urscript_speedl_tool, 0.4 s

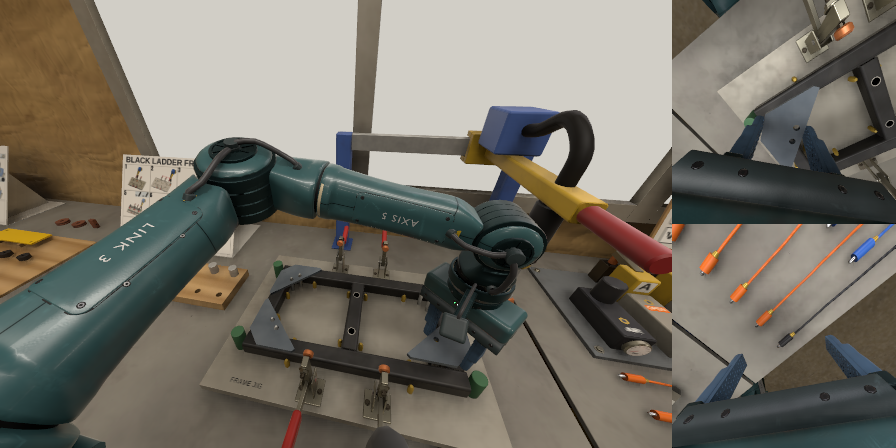R 517 390 -23, 0 100 1, 76 0 -65, 110. L 178 350 197, -1 100 -1, -56 1 83, 55. Base. Camera 463, 0 54 84, 100 0 0

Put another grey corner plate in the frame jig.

speedl(in_tool([0.000, 0.000, 0.000, 0.00, 0.00, 0.00]), a=5) # right
rq_move(0) # right
speedl(in_tool([-0.005, -0.003, 0.019, 0.00, 0.00, 0.00]), a=5) # left
rq_move(153) # left
set_base([0.000, 0.000, 0.000])
